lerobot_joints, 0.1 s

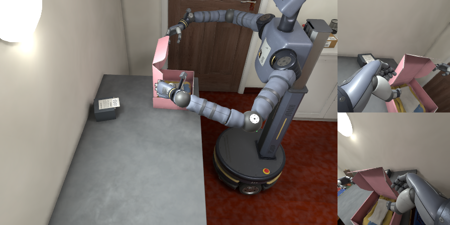R joints 63 59 -60 87 126 -39 16, 621 -205 1048, -6 88 -46, 99 10 6, 40, tips 14 20 124, 21 75 125, 4 74 125, -13 75 122, -27 77 109. L joints 56 51 -44 77 119 -53 12, 636 218 1045, -12 -88 -47, -98 17 -7, 40, tips 15 -20 124, 21 -74 126, 4 -74 125, -13 -75 122, -28 -76 110. Torso joints 665. Base. Camera 581 1270 1879, 3 -71 -70, -100 -5 1
{"right_j1.pos": 63.3, "right_j2.pos": 59.3, "right_j3.pos": -59.9, "right_j4.pos": 87.1, "right_j5.pos": 125.8, "right_j6.pos": -39.2, "right_j7.pos": 16.3, "right_grip.pos": 42, "right_thumb_x.pos": 14.5, "right_thumb_y.pos": 19.6, "right_thumb_z.pos": 124.2, "right_index_x.pos": 21.4, "right_index_y.pos": 74.8, "right_index_z.pos": 125.0, "right_middle_x.pos": 3.7, "right_middle_y.pos": 74.4, "right_middle_z.pos": 125.1, "right_ring_x.pos": -12.8, "right_ring_y.pos": 75.3, "right_ring_z.pos": 121.8, "right_little_x.pos": -27.3, "right_little_y.pos": 76.7, "right_little_z.pos": 108.9, "left_j1.pos": 56.4, "left_j2.pos": 51.3, "left_j3.pos": -43.9, "left_j4.pos": 77.3, "left_j5.pos": 119.4, "left_j6.pos": -53.1, "left_j7.pos": 12.4, "left_grip.pos": 41, "left_thumb_x.pos": 14.5, "left_thumb_y.pos": -19.8, "left_thumb_z.pos": 124.4, "left_index_x.pos": 21.4, "left_index_y.pos": -74.1, "left_index_z.pos": 125.7, "left_middle_x.pos": 4.3, "left_middle_y.pos": -74.4, "left_middle_z.pos": 125.3, "left_ring_x.pos": -12.5, "left_ring_y.pos": -74.8, "left_ring_z.pos": 121.6, "left_little_x.pos": -27.7, "left_little_y.pos": -76.4, "left_little_z.pos": 109.5, "t1.pos": 665.1, "forward.pos": 0.0, "left.pos": 0.0, "turn_left.pos": 0.0}

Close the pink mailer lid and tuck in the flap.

{"right_j1.pos": 65.3, "right_j2.pos": 54.0, "right_j3.pos": -58.4, "right_j4.pos": 77.6, "right_j5.pos": 127.8, "right_j6.pos": -47.0, "right_j7.pos": 12.1, "right_grip.pos": 44, "right_thumb_x.pos": 14.5, "right_thumb_y.pos": 18.0, "right_thumb_z.pos": 124.2, "right_index_x.pos": 21.4, "right_index_y.pos": 74.9, "right_index_z.pos": 125.0, "right_middle_x.pos": 3.7, "right_middle_y.pos": 75.4, "right_middle_z.pos": 125.1, "right_ring_x.pos": -12.8, "right_ring_y.pos": 75.5, "right_ring_z.pos": 121.7, "right_little_x.pos": -27.3, "right_little_y.pos": 77.7, "right_little_z.pos": 108.9, "left_j1.pos": 61.5, "left_j2.pos": 45.4, "left_j3.pos": -44.2, "left_j4.pos": 65.7, "left_j5.pos": 120.4, "left_j6.pos": -61.4, "left_j7.pos": 8.2, "left_grip.pos": 44, "left_thumb_x.pos": 14.5, "left_thumb_y.pos": -17.8, "left_thumb_z.pos": 124.4, "left_index_x.pos": 21.4, "left_index_y.pos": -75.1, "left_index_z.pos": 125.7, "left_middle_x.pos": 4.3, "left_middle_y.pos": -75.4, "left_middle_z.pos": 125.3, "left_ring_x.pos": -12.5, "left_ring_y.pos": -75.8, "left_ring_z.pos": 121.6, "left_little_x.pos": -27.7, "left_little_y.pos": -78.4, "left_little_z.pos": 109.5, "t1.pos": 665.1, "forward.pos": 0.0, "left.pos": 0.0, "turn_left.pos": 0.0}
